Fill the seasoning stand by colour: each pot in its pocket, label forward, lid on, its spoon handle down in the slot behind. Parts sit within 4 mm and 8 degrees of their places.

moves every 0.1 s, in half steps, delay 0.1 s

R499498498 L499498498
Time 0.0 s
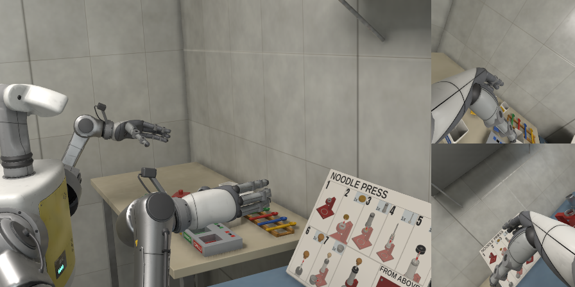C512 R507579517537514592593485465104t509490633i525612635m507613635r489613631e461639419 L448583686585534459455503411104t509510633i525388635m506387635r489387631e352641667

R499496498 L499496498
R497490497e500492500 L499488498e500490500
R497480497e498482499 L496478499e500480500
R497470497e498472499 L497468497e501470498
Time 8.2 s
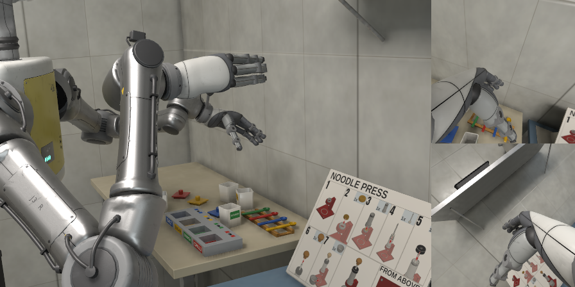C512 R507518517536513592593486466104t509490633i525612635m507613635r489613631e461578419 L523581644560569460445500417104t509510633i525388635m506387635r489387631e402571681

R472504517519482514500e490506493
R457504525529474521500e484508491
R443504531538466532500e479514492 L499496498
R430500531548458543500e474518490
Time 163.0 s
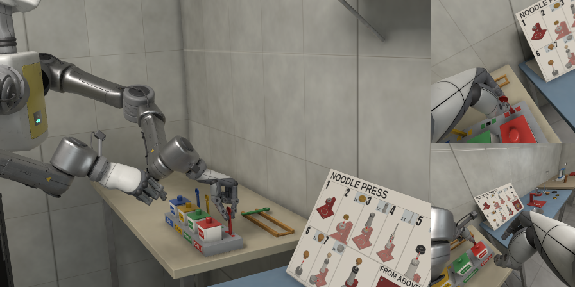C512 R456600584542569559581500442024t514523634i516579635m506547580r489543571e359538508 L504629617515598486410507457000t517459634i518442636m507452568r489454560e434555691

Lt499489497i502512495
Lt499490497
Lt499490497
Lt499489497
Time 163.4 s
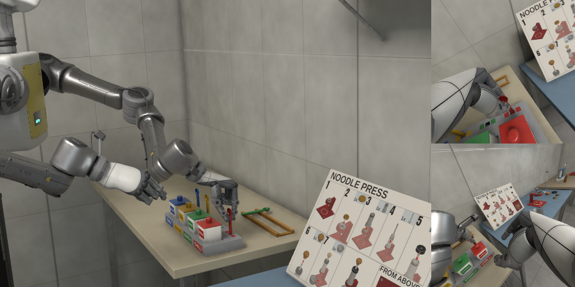C512 R456600584542569559581500442024t514523634i516579635m506547580r489543571e359538508 L504629617516598486411508456000t517459634i518442635m507452568r489454560e434556690

Lt499492498i501509497
Lt500497499i501503499
Lt500501500i500499500
hold
Lt500501500
Lt500501500i500499500
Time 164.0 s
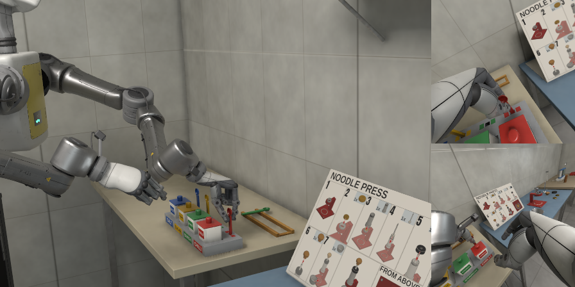C512 R456600584542569559581500442024t514523634i516579635m506547580r489543571e359538508 L504630617516598486411508456000t517461635i518440636m507452568r489454560e434556690

Lt499503500i499497500
Lt499507499i499492499m500501503r500501503
Lt499509500i499489500m500503505r500502506
Lt498509500i499489500m500501507r500503507
Lr500502507
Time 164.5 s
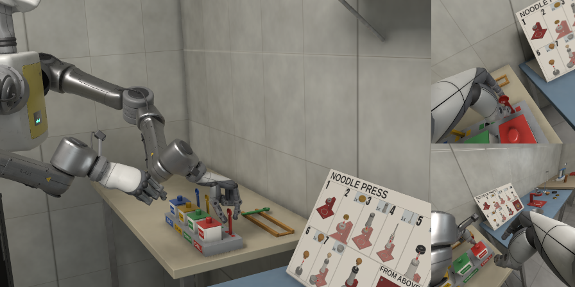C512 R456600584542569559581500442024t514523634i516579635m506547580r489543571e359538508 L504630617516598486411508456012t515470634i517429635m507454573r489456566e434556690

Lm500500503
Lm499500502r500500503
Lm499500502
Lm500500502r500500501
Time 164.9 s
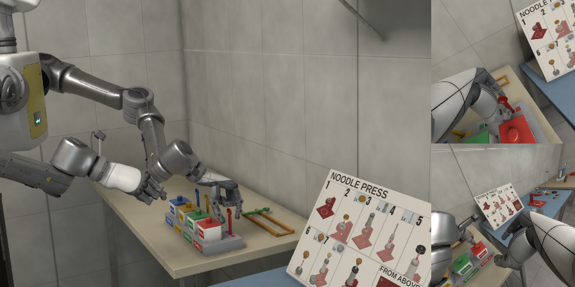C512 R456600584542569559581500442024t514523634i516579635m506547580r489543571e359538508 L504630617516598486411508456016t515472634i516426635m507454577r489457570e434556690

Lm500500502
L497496503m500500503
L499492504
L499486504m500499502
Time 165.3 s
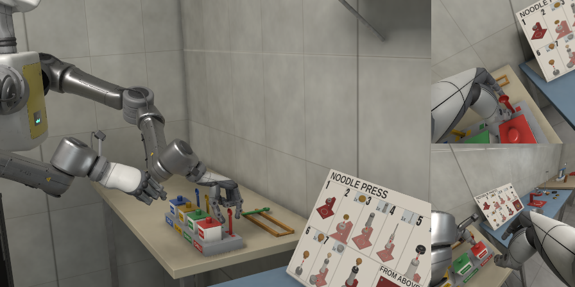C512 R456600584542569559581500442024t514523634i516579635m506547580r489543571e359538508 L504629617516598486411508456016t515473634i516426635m507454579r489457571e434556690

L499478504
L499468504
L501456504e510470501
L499450502
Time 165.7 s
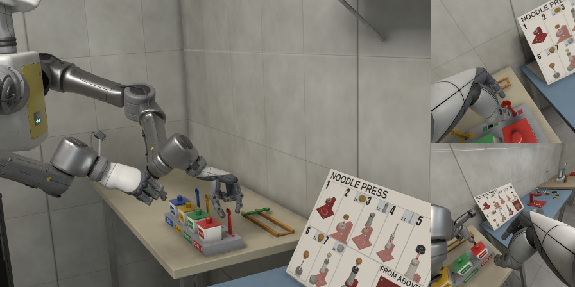C512 R456600584542569559581500442024t514523634i516579635m506547580r489543571e359538508 L504624618516598486411508456017t515473634i516426635m507453580r489457571e435554692

L497452503
L494454507
L494460507
L494468507
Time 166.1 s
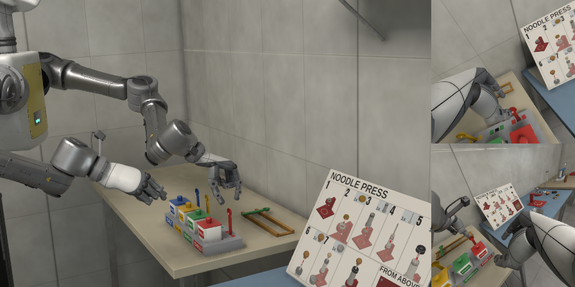C512 R456600584542569559581500442024t514523634i516579635m506547580r489543571e359538508 L504614618516598486411509456017t515473634i516426635m507453580r489457571e438546695

L495482503
hold
hold
L497498503
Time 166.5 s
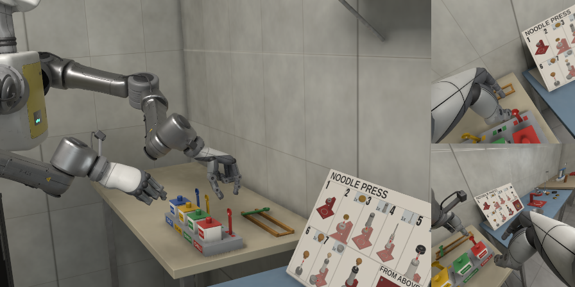C512 R456600584542569559581500442024t514523634i516579635m506547580r489543571e359538508 L504612619516598486411508456017t515473634i516426635m507453580r489457571e439545696

L496494505
L497482518498498499500
L495466532494494498500e513480535
L495448551489490495500e518474560
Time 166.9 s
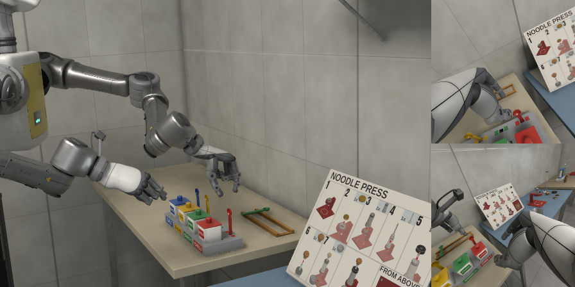C512 R456600584542569559581500442024t514523634i516579635m506547580r489543571e359538508 L504609621517598486411508455017t515473634i516426635m507453580r489457571e439544698

L494434563485488494500e519470577
L494424571483488493500e516470586
L492422575483486493500e512470587
L492420575484486491500e507470583
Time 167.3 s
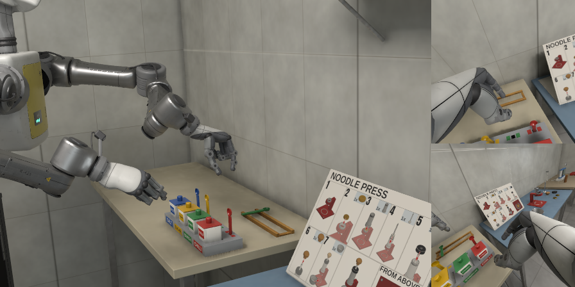C512 R456600584542569559581500442024t514523634i516579635m506547580r489543571e359538508 L503595633523594477416508447017t515473634i516426635m507453580r489457571e443538714

R498498501 L492422575484486491500e501472580
L494422575484484491500
L494424577484484491500
L491426579484484491500
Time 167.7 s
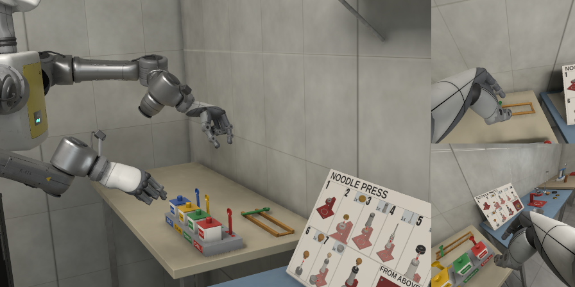C512 R456600584542569559581500442024t514523634i516579635m506547580r489543571e359538508 L502577651534588468424506436017t515473634i516426635m507453580r489457571e443531737

L491424579484484491500e487474573
L491426579484486489500e483476572
L493426579485484487500e480480569
L493428579483484487500e477480570
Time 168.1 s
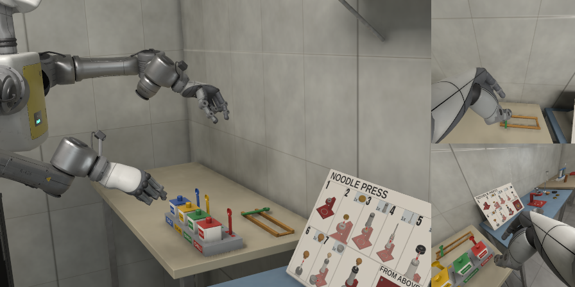C512 R456600584542569559581500442024t514523634i516579635m506547580r489543571e359538508 L501561667545581462432504427017t515473634i516426635m507453580r489457571e439526753

L491434579484484489500
L492440577484484489500
L492456569486486490500
L494488548492490491500
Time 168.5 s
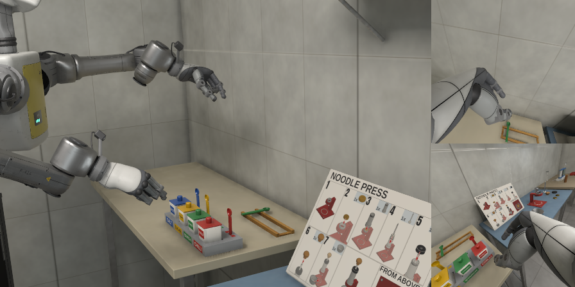C512 R456600584542569559581500442024t514523634i516579635m506547580r489543571e359538508 L500548683556572459441500420017t515473634i516426635m507453580r489457571e433524767

L497512524495496494500e492510519
L498516508
L498506501500500500500
hold
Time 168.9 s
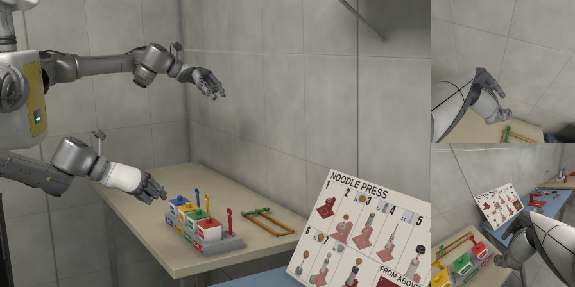C512 R456600584542569559581500442024t514523634i516579635m506547580r489543571e359538508 L500551686558570458442500419017t515473634i516426635m507453580r489457571e432526770

hold
R511500520498502501500
R526506539494506505500
R544510561491512508500
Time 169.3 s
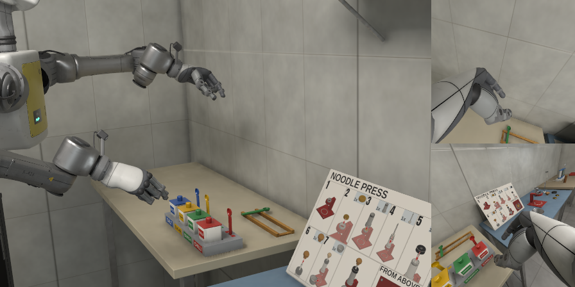C512 R458601587542570557581500441024t514523634i516579635m506547580r489543571e360540509 L500550686558570459442500418017t515473634i516426635m507453580r489457571e432525770

R556514579491514510500
R561518591488514511500e628622567
R562518593488514511500e635608586
R562518593488516511500e633592600
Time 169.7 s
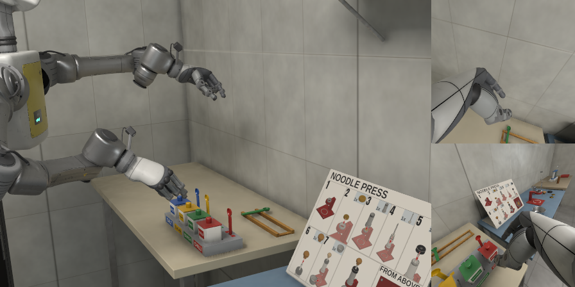C512 R472606605542578547573502432024t514523634i516579635m506547580r489543571e388569523 L500551686558570459442500418017t515473634i516426635m507453580r489457571e432526769

R561520591488516511500e624574610
R561522591488516511500e613558617
R563522592488516511500e604544622
R563524592488516511500e594532626
